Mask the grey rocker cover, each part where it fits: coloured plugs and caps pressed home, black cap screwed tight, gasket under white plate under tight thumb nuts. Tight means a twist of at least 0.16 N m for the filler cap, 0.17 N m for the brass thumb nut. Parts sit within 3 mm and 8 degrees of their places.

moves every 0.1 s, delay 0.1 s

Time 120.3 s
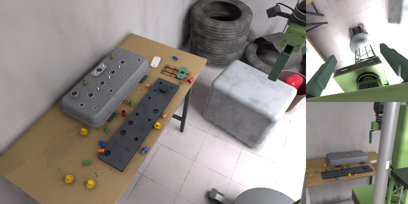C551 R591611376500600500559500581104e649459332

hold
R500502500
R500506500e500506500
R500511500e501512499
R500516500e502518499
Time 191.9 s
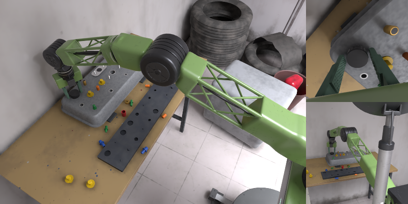C551 R407709433500600500572500570054e510616389

R500500499500459500500
R500500500500459500500
R500500500500459500500
R500500500500459500500
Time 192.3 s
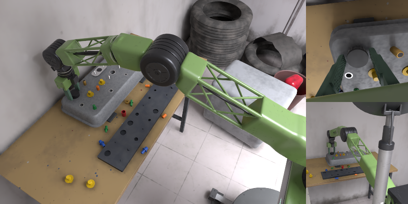C551 R407709433500600500519500598054e510616389

R500499499500458500500
R500500499500458500500
R500500499500460500480
R500500500500467500500
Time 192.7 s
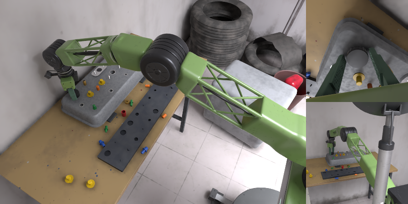C551 R407709433500600500459500591054e510616389

R500500500500475500500
R501500500500486500500
R500500500501497500500
R500500500500509500500
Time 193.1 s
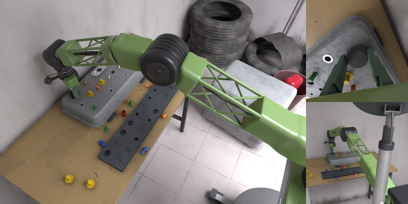C551 R407709433500600500433500574045e510616389

R500500500500519500500
R500500500500530500500
R500500500500538500500
R500500500500541500500
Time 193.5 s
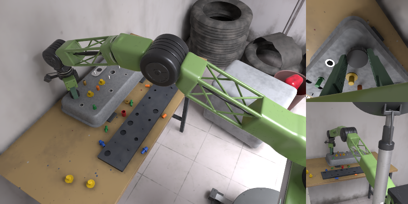C551 R407709433500600500461500592045e510616389

R500499500500542500500
R500499500500542500500
R501499500500541500500
R501499500500541500500
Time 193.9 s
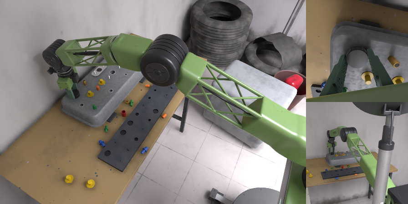C551 R407709433500600500521500598045e510616389

R501499500500542500500
R501499500500542500500
R501499500500541500500
R501499499500541500500
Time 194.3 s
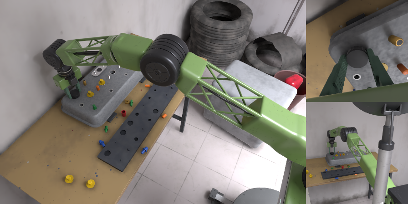C551 R407709434500600500574500568045e510616390

R501499499500542500500
R501499499500542500500
R500499499500542500500
R500499499500541500500
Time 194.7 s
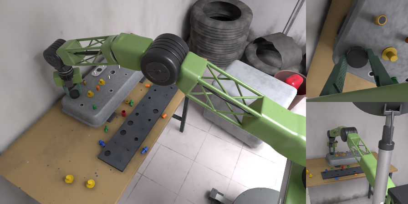C551 R407710434500600500599500513045e510616390

R500499499500541500500
R500499499500542500500
R500499499500542500500
R500499499500541500500
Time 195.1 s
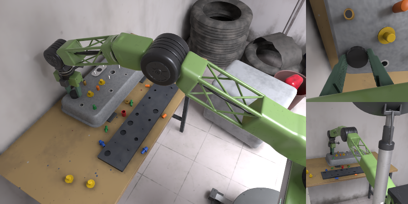C551 R408710434500600500588500453045e510615390

R500499499500541500500
R500499499500542500500
R499499499500542500500
R499499499500542500500
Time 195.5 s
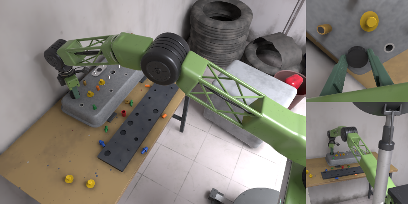C551 R408710433500600500546500411045e510615389

R500499499500542500500
R501499499500536500500
R501500499500529500500
R500500499500518500500
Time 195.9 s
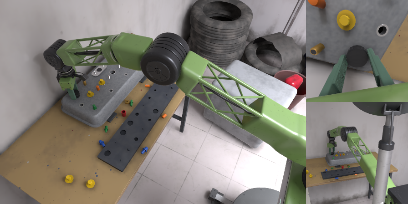C551 R408710433500600500496500400046e510615389

hold
hold
R500500500499502500512
hold
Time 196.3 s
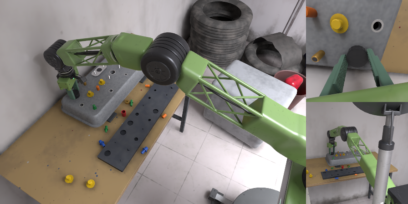C551 R408710433500600500487500401044e510615389

hold
hold
hold
hold
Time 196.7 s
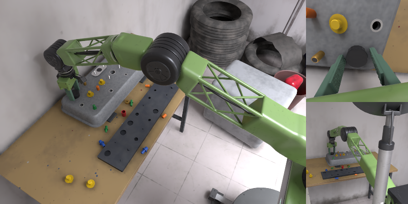C551 R408710433500600499485499401057e510615389

hold
R500493500
R500485498500498501497
R505477491500491501500
R512476482500481500490
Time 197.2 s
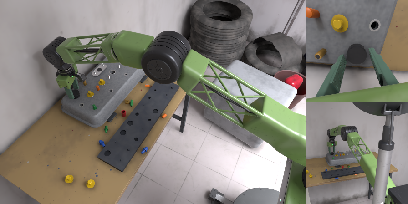C551 R409704432499600499491499400054e512610388

R518483473500472499500
R521495468499466499486
R520503468499464499500
R519504471499463499489
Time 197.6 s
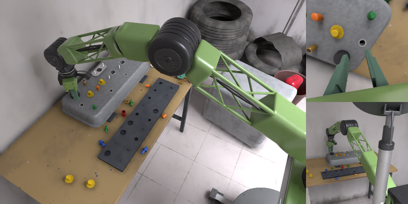C551 R417701419500600499537498407032e517596381

R518504473498463499500
R517505474498463500497
R516504474498463500500
R517504474498463500500
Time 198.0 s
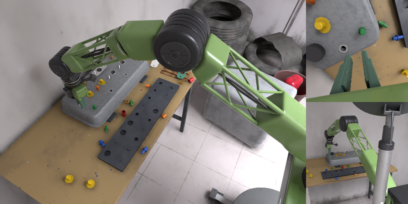C551 R424703408502600497580497440022e520587375

R517505476498463500500
R517506476498463500500
R516508475498463500500
R516510474498464500500
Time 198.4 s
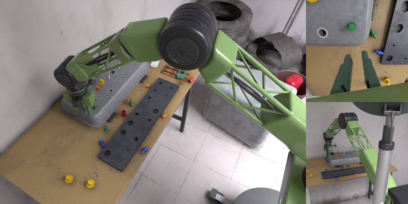C551 R431705397503600496600496491022e522581370

R517512475497464501500
R516516475497464501500
R515520477498466501500
R513523480498469500500
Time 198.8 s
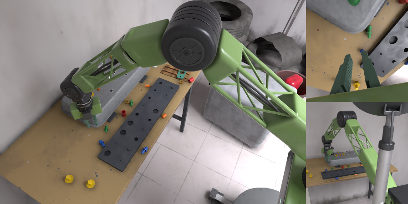C551 R438712387504600495591498542022e523578365

R510525486498474500500
R506524491498480500500
R503518495499488500500
R501512498499494500500
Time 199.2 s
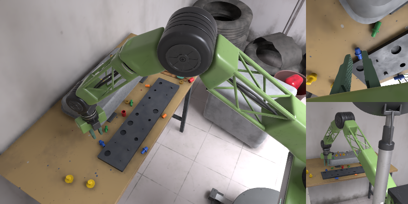C551 R441722382506600494574500567022e520581364

R501506499
R500502500500499500500
hold
hold
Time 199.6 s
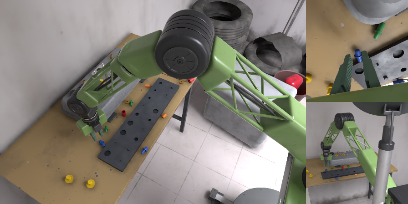C551 R441723382506600494572500569022e520582364

R500507500
R501515499500500501500
R501519499
R501516499
